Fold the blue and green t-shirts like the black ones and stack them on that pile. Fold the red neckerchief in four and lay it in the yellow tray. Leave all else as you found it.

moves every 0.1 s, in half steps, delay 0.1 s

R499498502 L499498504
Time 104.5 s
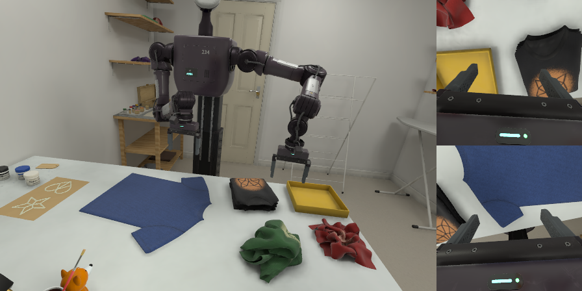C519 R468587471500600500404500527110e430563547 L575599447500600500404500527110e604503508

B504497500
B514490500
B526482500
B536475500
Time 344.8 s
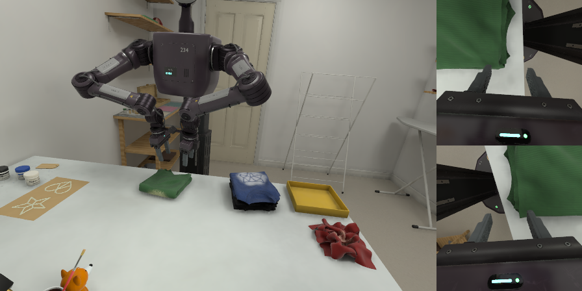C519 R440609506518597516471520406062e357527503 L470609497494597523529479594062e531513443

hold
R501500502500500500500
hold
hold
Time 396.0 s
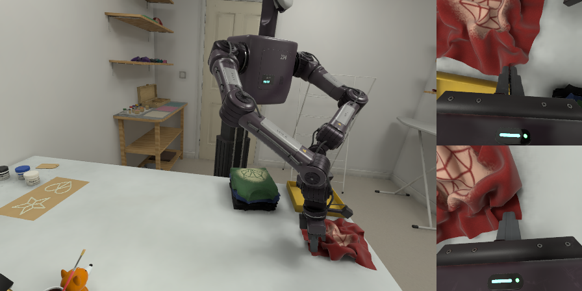C519 R585633391517598495473500404000e513527420 L595621432501597477400501501002e647524494

R483502502 L489494524500506500500
R485502500 L490496520
R487502501 L491496516500504500500
R491502502 L495498511
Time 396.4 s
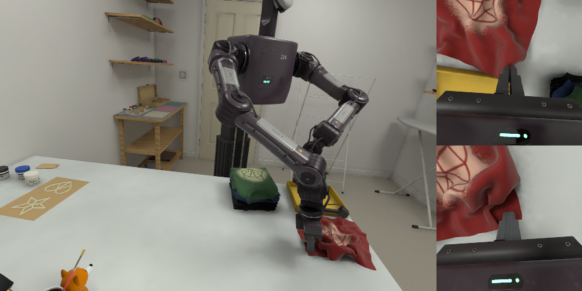C519 R583633391517598495473500404000e511527420 L593620436500597477400501505002e648524496

hold
hold
hold
hold
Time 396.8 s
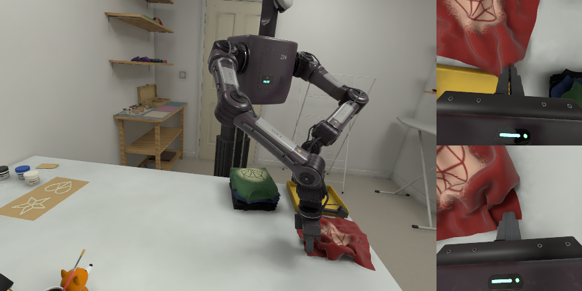C519 R582633391517598495473500404000e511527420 L593620437500597477400501506002e649524496

hold
R491488504501498504534
R486476505502496509500
R493478504500490506500
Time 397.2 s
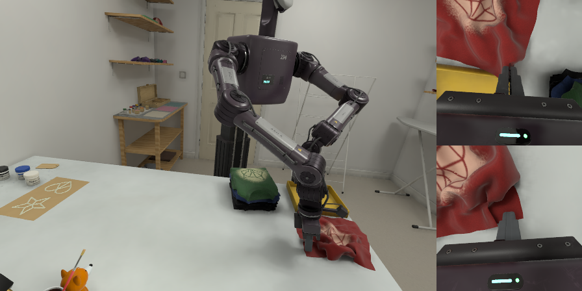C519 R581632391515599496474500403000e510527420 L593620437500597477400501506002e648524496

R497488503499484504500
R499494504499480502500
R499494502498476501500
R499494502497474503500
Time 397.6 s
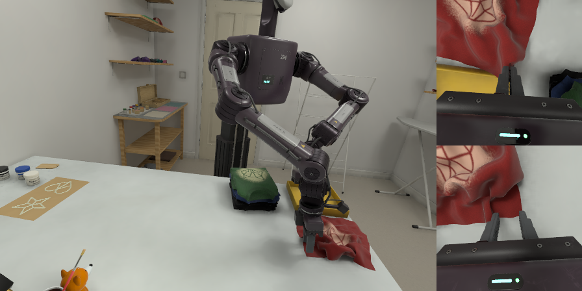C519 R580629391512599497490498401034e511524418 L593620437500597477400501506002e649524496

R501494502497474503500
R501494502498472501500
R499496502497470503500
R500496500497470503500 L499498502
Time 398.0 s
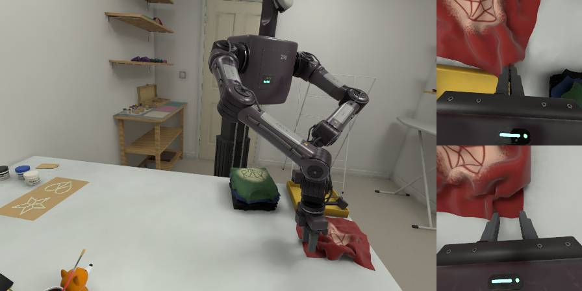C519 R581629391511599497509496400034e512523418 L593620437500597477400501506002e649524496

R499496502499470504500
R501496502497468503500e523486498
R501496502497466503500
R502496501497466503500
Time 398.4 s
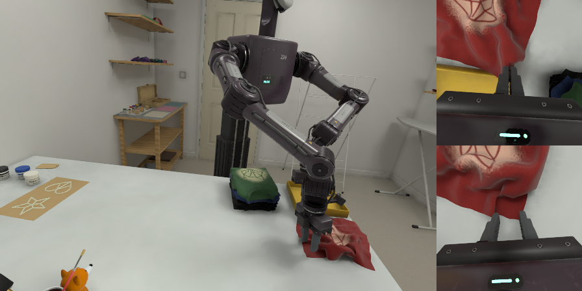C519 R581628391509600498533495406034e516520417 L593620437500597477400501506002e649524496

R500498500497466503500
R499498502497464503500
R499498502497464503500
R501498502499466504500
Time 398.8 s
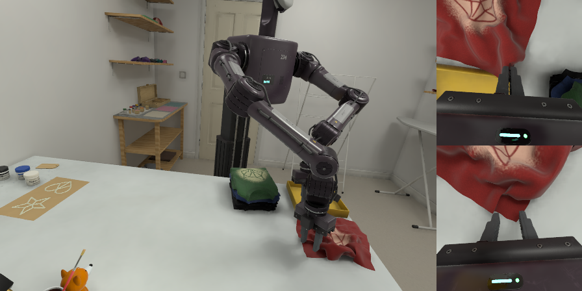C519 R581628391507600498560495420034e519518417 L593620437500597477400501506002e649524496

R501498502499466504500
R499498502499466502500
R499500502499466502500
R499500502499466502500
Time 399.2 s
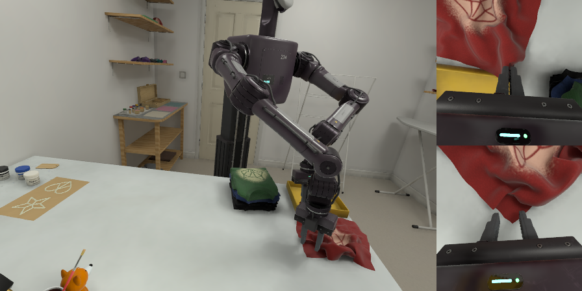C519 R581628391505600499577496436034e522517417 L593620437500597477400501506002e649524496

R499500504499468504500
R499500502499470504500
R499500502499470502500
R499500502499472502500
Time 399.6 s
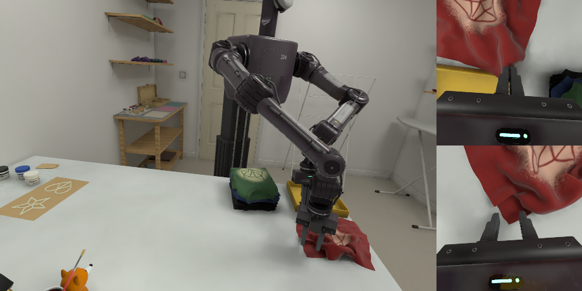C519 R582629391503600500590498457034e525515418 L593620437500597477400501506002e649524496

R499500502499474502500
R499500502499474502500
R499500504499476502500
R497502503499478502500
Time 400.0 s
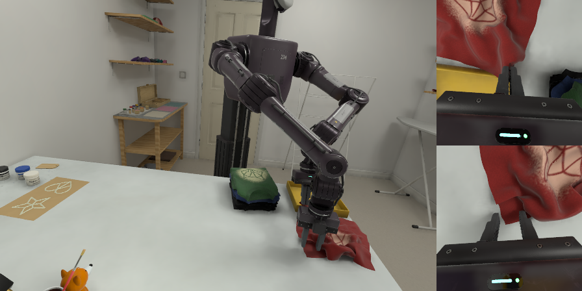C519 R582629391501600500597499477034e528515419 L593620437500597477400501506002e649524496

R499502502499480502500
R499500502499482502500
R499498504498486499500
R497498503498492499500
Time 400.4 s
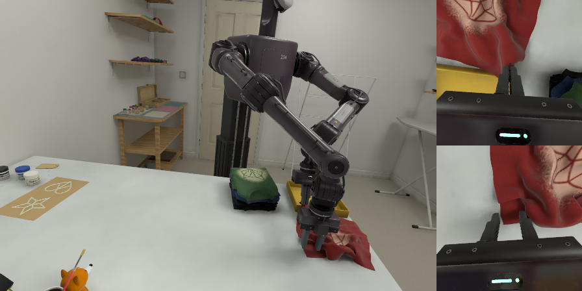C519 R582630391500600500600500492034e530514419 L593620437500597477400501506002e649524496

hold
hold
hold
R501500498
R502502494
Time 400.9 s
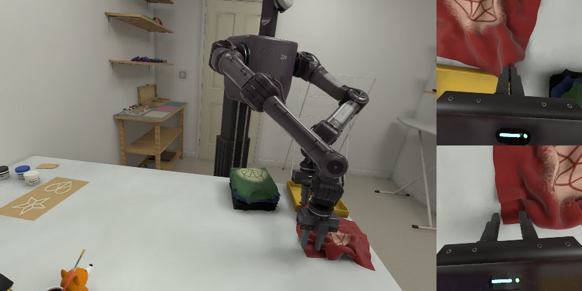C519 R582630391500600500600500494034e530514419 L593620437500597477400501506002e649524496

R504504493
R504506493
R505508497
R504508499
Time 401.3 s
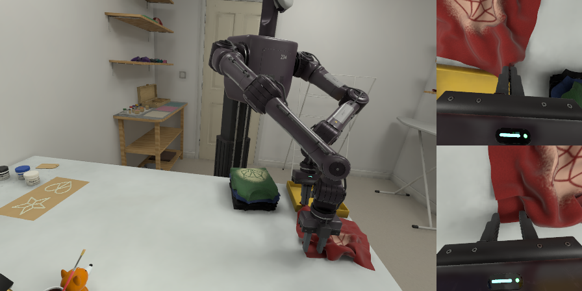C519 R583632388500600500600500494034e533517422 L593620437500597477400501506002e649524496

R502508501
R499506502500500500500
R499502504
hold
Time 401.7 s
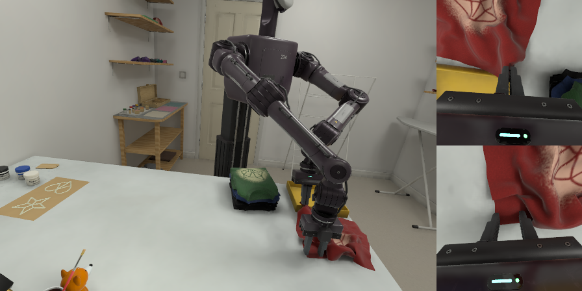C519 R584634388500600500600500494034e535518424 L593620437500597477400501506002e649524496

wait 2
R499500504500500500496
R501500502500500500490
R501500502500500500490
R501500502500500500490
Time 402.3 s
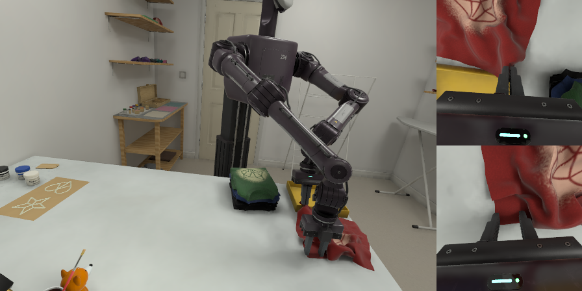C519 R584634388500600500600500494034e536519424 L593620437500597477400501506002e648524496

R503500505
R503500505500500500490
R501500504
R501500504500500500490
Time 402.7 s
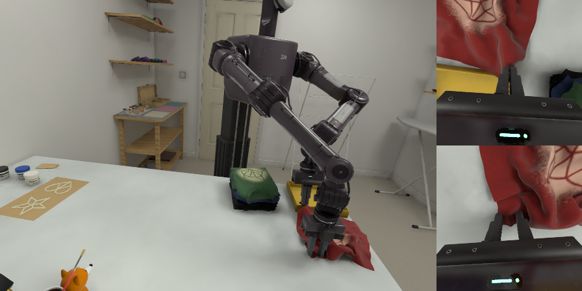C519 R585634388500600500600500494024e537519425 L593620437500597477400501506002e648524496

R501500504500500500497
R503500505500500500495
R503498505
R501498504500498500497
